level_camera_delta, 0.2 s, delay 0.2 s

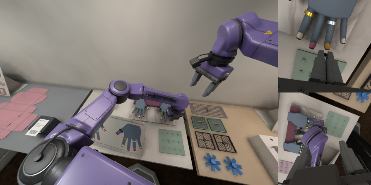R 265 283 293, 0 100 -1, 37 0 -93, 60. L 227 613 318, -1 100 0, 100 1 0, 6. Base. Camera 706, 0 73 69, 100 0 0

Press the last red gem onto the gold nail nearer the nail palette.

R499500500 L503505500500500499499
